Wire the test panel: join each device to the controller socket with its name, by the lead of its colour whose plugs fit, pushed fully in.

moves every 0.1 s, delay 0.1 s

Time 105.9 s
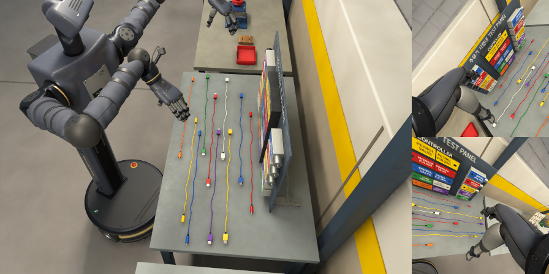C552 R472706448500600500588500452096t515488623i521606624m504606625r487607622l472604602e418663385 L517690553500600500412500548096t515512623i521394624m504394625r487393622l472396602e443680610

hold
B501500504
B504500515
L500500500 B508500531
B513501546
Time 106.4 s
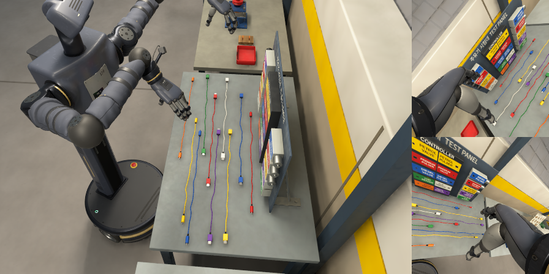C552 R474706450500600500589500455096t515488623i521606624m504606625r487607622l472604602e421663385 L516689556500600500411500545096t515512623i521394624m504394625r487393622l472396602e442680611

R502500502 L501501503 B516501557
B518501565
B520501571
R499500501 B521501574
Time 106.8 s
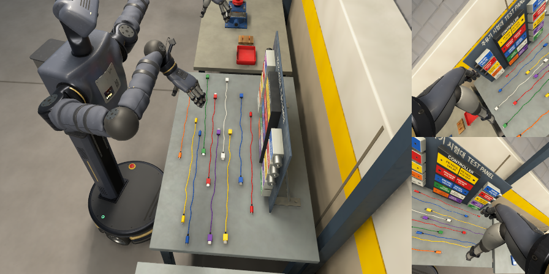C552 R487706466500600500596500471096t515488623i521606624m504606625r487607622l472604602e443663392 L509690579500600500404500529096t515512623i521394624m504394625r487393622l472396602e427680618

B520501573
B518501569
B517501561
B514501550
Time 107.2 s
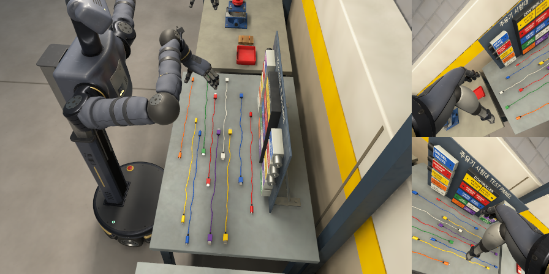C552 R497706488500600500600500492096t515488623i521606624m504606625r487607622l472604602e471663407 L496690603500600500400500508096t515512623i521394624m504394625r487393622l472396602e407680624

R499499498 B510501537
L500499498 B506500523
hold
R499500497 L500499497
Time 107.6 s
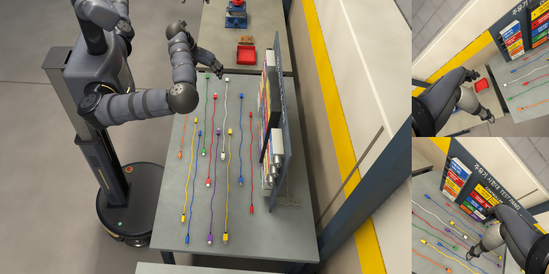C552 R501706498500600500600500502096t515488623i521606624m504606625r487607622l472604602e485663417 L488690613500600500400500498096t515512623i521394624m504394625r487393622l472396602e396680625

R500500498
hold
hold
hold
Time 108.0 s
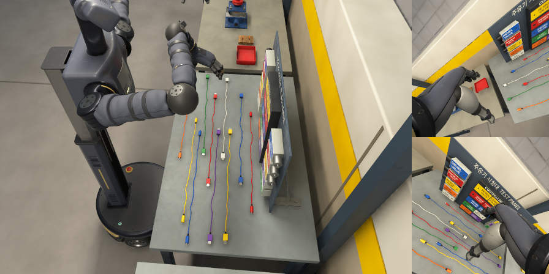C552 R501706498500600500600500501096t515488623i521606624m504606625r487607622l472604602e485663417 L489690612500600500400500499096t515512623i521394624m504394625r487393622l472396602e396680626

R500503500e500503500 L500503500e500503500
R500511499e500511500 L500510499e500511500
R500519499e500519500 L500518499e499518500
R500523500e500522500 L500523500e498521500
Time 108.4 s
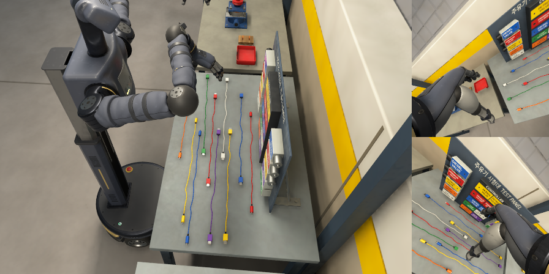C552 R501709498500600500600500501096t515488623i521606624m504606625r487607622l472604602e485665417 L489693612500600500400500499096t515512623i521394624m504394625r487393622l472396602e396682626

R500522500e500521500 L500523501e499521500
R500517500e500519500 L500517500e502521500
R500508500 L499509500e503512500
Le501504500
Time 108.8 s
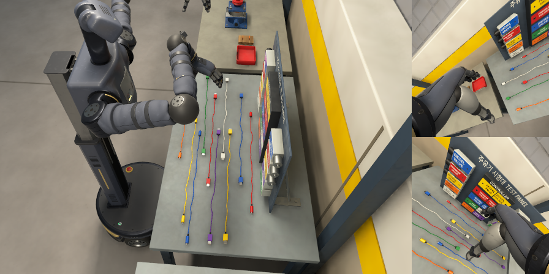C552 R501718498500600500600500501096t515488623i521606624m504606625r487607622l472604602e485674417 L489701612500600500400500499096t515512623i521394624m504394625r487393622l472396602e396691626

hold
L500500499
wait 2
Li499500500m500504500
Li498500500m500524497r500516501l500505502
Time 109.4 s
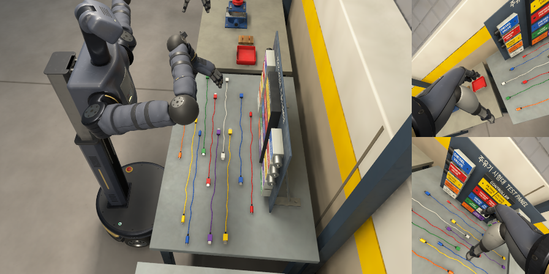C552 R501718498500600500600500501096t515488623i521606624m504606625r487607622l472604602e485675417 L489701612500600500400500498096t515512623i521394624m504394625r487393622l472396602e396692626

Li496500500m501550480r500543492l502529507
Li495500500m502554456r502561465l506557491
Lm502532458r503546448l507557463
Lm501511475l504530455
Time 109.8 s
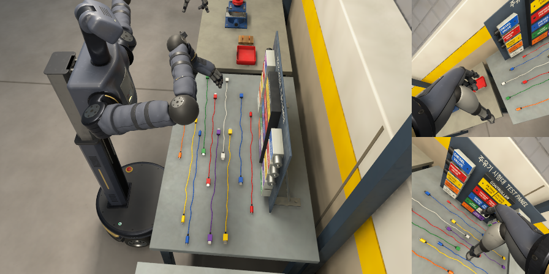C552 R501718498500600500600500501096t515488623i521606624m504606625r487607622l472604602e485675417 L489701612500600500400500498077t515512623i517394624m505446603r488441610l474430608e396692626

Lr501503482l500506469
Lm500501495l500500491
Lr500499496l501500496
Ri499500500m500496500
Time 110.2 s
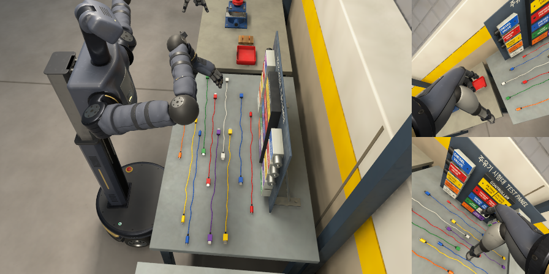C552 R501718498500600500600500501096t515488623i521606624m504606625r487607622l472604602e485675417 L489701612500600500400500498071t515512623i515396624m506457577r490461570l478461562e396692626

Ri497500500m500476497r500484501l500495502 Lr500500498
Ri496500500m501450480r500456492l502471507 Lr500500499l500500499
Ri495500500m502446456r502439465l506443491
Rm502468458r503455448l507443463
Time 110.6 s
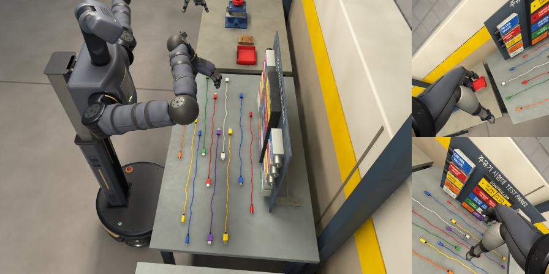C552 R501718498500600500600500501088t515488623i518605624m504577620r487585622l472593607e485675417 L489701612500600500400500498071t515512623i515396624m506456574r490460567l479461560e396692626

Rm501489475l504470455
Rl500494469
Rm500499495l500500490
Rr500500496l501500496
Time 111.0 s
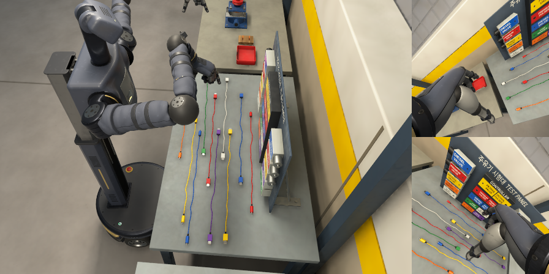C552 R501718498500600500600500501072t515488623i515605624m506544578r490540570l478539564e485675417 L489701612500600500400500498071t515512623i515396624m506456574r490460566l479461560e396692626

hold
R499500500
R498502501501500501500l500500499
R496505503503500503500e500501499
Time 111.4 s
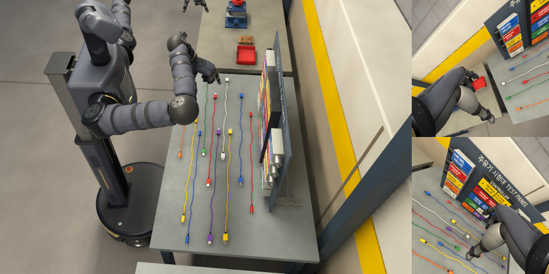C552 R501718498500600500600500501072t515488623i515605624m506544575r490540567l479539560e485675417 L489701612500600500400500498071t515512623i515396624m506456574r490460566l479461560e396692626

R494508506505501506500e500501499
R491510508507502509500e501503499
R487513511509503511500e502505499
R484515513510504514500e502506499
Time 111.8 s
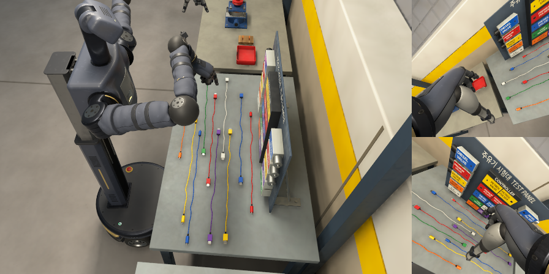C552 R498721500492599507600508500072t515488623i515605624m506544574r490540567l479539560e485676416 L489701612500600500400500498071t515512623i515396624m506456574r490460566l479461560e396692626

R480516516512505517500e502507498
R477516519514507520500e502508497
R474515520516509523500e502509497
R472512522517512527500e502510496
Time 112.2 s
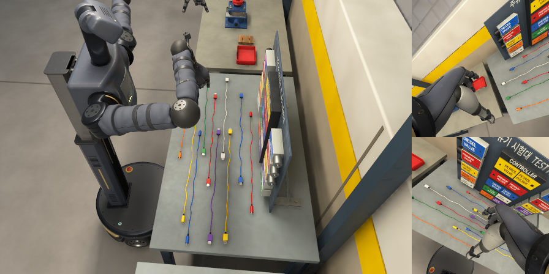C552 R489727508470592525595532496072t515488623i515605624m506544574r490540567l479539560e486679416 L489701612500600500400500498071t515512623i515396624m506456574r490460566l479461560e396692626

R471508524517515530500e503511496
R471503525517518533500e503512496
R473498526517521536500e502512496
R477493527516524540500e502513495
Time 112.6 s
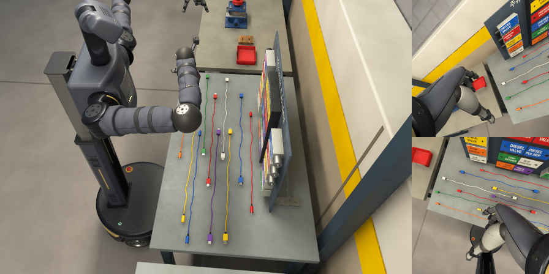C552 R475730519444563554570570491072t515488623i515605624m506544574r490540567l479539560e487683415 L489701612500600500400500498071t515512623i515396624m506456574r490460566l479461560e396692626

R484488527515527543500e502514495
R493485526514530546500e502515494
R502484525512532548500e502516494
R512485522510534549500e502516495
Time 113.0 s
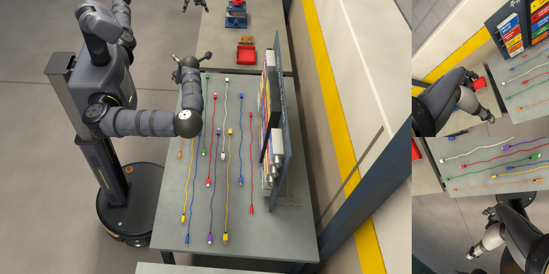C552 R468723532449512585512599493072t515488623i515605624m506544574r490540567l479539560e488688413 L489702612500600500400500498071t515512623i515396624m506456574r490460566l479461560e396692626

R521489517508535549500e501514495
R528496511506535547500e500511494
R533503505505535545500e499507494
R536509499505535543500
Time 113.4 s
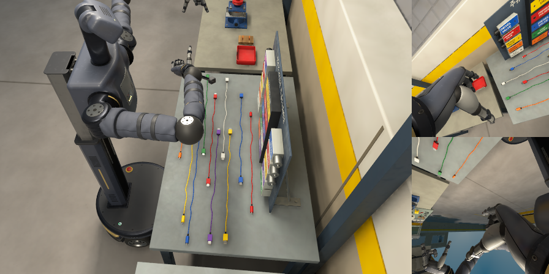C552 R478718540502482598445582516072t515488623i515605624m506544574r490540567l479539560e488694411 L489702612500600500400500498071t515512623i515396624m506456574r490460566l479461560e396692626

R538516492504536542500
R538522485504536541500
R539528478504537540500
R538534471504539538500e499500495
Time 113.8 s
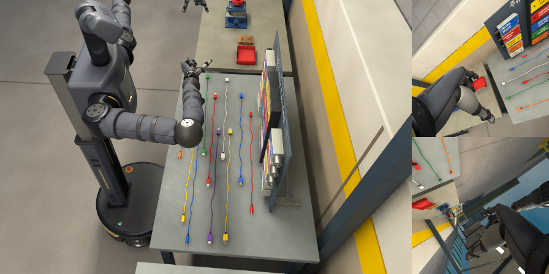C552 R497725537559497581426537556072t515488623i515605624m506544574r490540567l479539560e488695408 L489701612500600500400500498071t515512623i515396624m506456574r490460566l479461560e396692626

R535538464503540536500e499497497 Le500500500
R530541457504540533500e498498496
R525543450504541530500e498499496 Le501502500
R520542445503542526500e499497496
